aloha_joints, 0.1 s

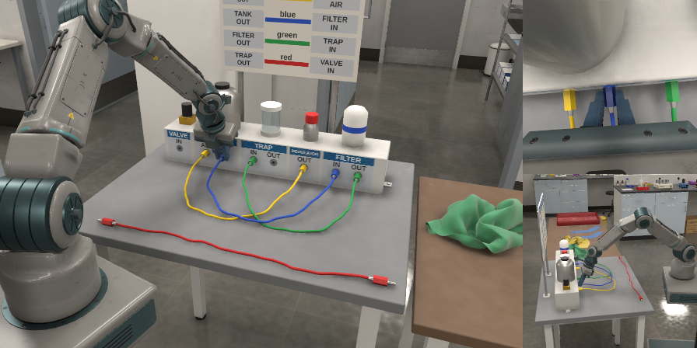R joints -31 47 -29 95 54 25 -45, 692 130 898, 41 11 -91, 24 -97 -1, 16. Torso joints 530. Base. Camera -238 -601 1450, 75 48 -46, 54 -84 1
[-0.540, 0.812, -0.500, 1.652, 0.936, 0.445, -0.783, 0.15, 0.530, 0.000, 0.000, 0.000]

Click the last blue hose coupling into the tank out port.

[-0.548, 0.813, -0.509, 1.652, 0.934, 0.446, -0.770, 0.33, 0.530, 0.000, 0.000, 0.000]
